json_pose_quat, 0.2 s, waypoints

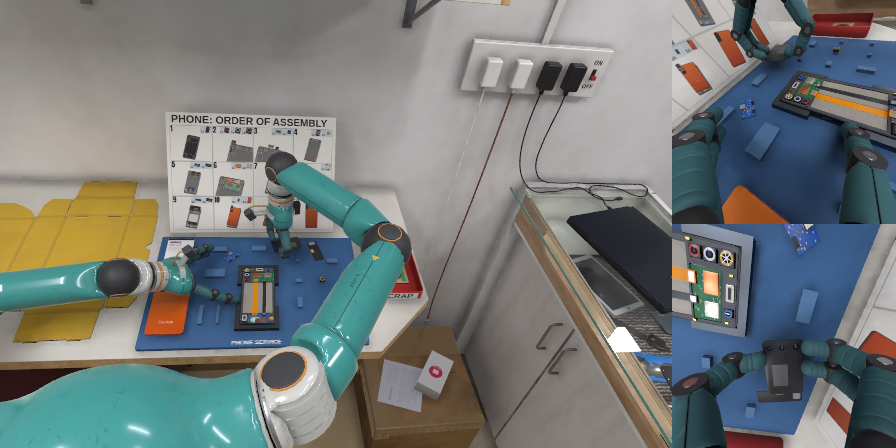R 585 -270 35, 1 0 -100, 98 17 1, 33, tips 0 -26 129, 12 25 130, -12 24 130. L 502 -126 37, 42 -76 -49, -91 -39 -17, 126, tips 0 74 146, 12 -74 147, -12 -74 147. Base. Camera -247 -166 849, 73 -21 -65, -19 -98 11
{"right": {"position": [0.585, -0.270, 0.035], "rotation": [0.004, 0.643, 0.766, 0.001], "gripper": 0.033, "thumb": [0.000, -0.026, 0.129], "index": [0.012, 0.025, 0.130], "middle": [-0.012, 0.024, 0.130]}, "left": {"position": [0.502, -0.126, 0.037], "rotation": [0.213, 0.697, -0.511, 0.456], "gripper": 0.126, "thumb": [0.000, 0.074, 0.146], "index": [0.012, -0.074, 0.147], "middle": [-0.012, -0.074, 0.147]}, "base": [0.000, 0.000, 0.000]}

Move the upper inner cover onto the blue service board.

{"right": {"position": [0.585, -0.271, 0.026], "rotation": [0.004, 0.643, 0.766, 0.004], "gripper": 0.018, "thumb": [0.000, -0.023, 0.129], "index": [0.012, 0.022, 0.129], "middle": [-0.012, 0.022, 0.129]}, "left": {"position": [0.502, -0.130, 0.033], "rotation": [0.204, 0.700, -0.508, 0.459], "thumb": [0.000, 0.075, 0.146]}}
